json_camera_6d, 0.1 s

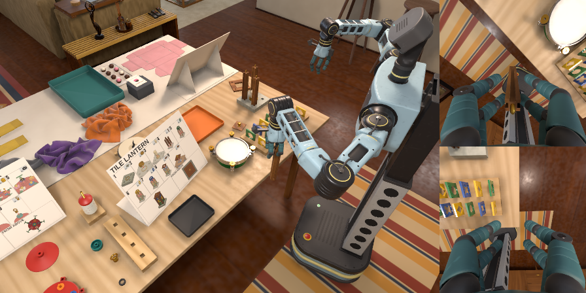R 505 -399 1591, 0 69 72, 72 -51 48, 36, tips 19 -26 131, 19 26 131, -19 26 131, -19 -25 131. L 208 16 1211, 1 69 72, -1 -72 69, 36, tips 19 26 131, 19 -26 131, -19 -15 130, -19 16 130. Base. Camera 1157, -1 -69 -72
{"right": {"position": [0.505, -0.399, 1.591], "rotation": [-0.698, -0.518, 0.495, 0.717, -0.506, 0.480], "gripper": 0.036, "thumb": [0.019, -0.026, 0.131], "index": [0.019, 0.026, 0.131], "middle": [-0.019, 0.026, 0.131], "ring": [-0.019, -0.025, 0.131]}, "left": {"position": [0.208, 0.016, 1.211], "rotation": [-1.000, 0.012, 0.002, -0.007, -0.722, 0.692], "gripper": 0.036, "thumb": [0.019, 0.026, 0.131], "index": [0.019, -0.026, 0.131], "middle": [-0.019, -0.015, 0.130], "ring": [-0.019, 0.016, 0.130]}, "base": [0.000, 0.000, 0.000]}

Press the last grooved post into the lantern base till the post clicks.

{"right": {"position": [0.506, -0.400, 1.592], "rotation": [-0.697, -0.518, 0.495, 0.717, -0.506, 0.480], "gripper": 0.036, "thumb": [0.019, -0.026, 0.131], "index": [0.019, 0.026, 0.131], "middle": [-0.019, 0.025, 0.131], "ring": [-0.019, -0.026, 0.131]}, "left": {"position": [0.208, 0.015, 1.212], "rotation": [-1.000, 0.012, 0.002, -0.007, -0.721, 0.693], "gripper": 0.035, "thumb": [0.019, 0.026, 0.131], "index": [0.019, -0.025, 0.131], "middle": [-0.019, 0.001, 0.123], "ring": [-0.019, -0.001, 0.123]}, "base": [-0.029, -0.030, 0.000]}
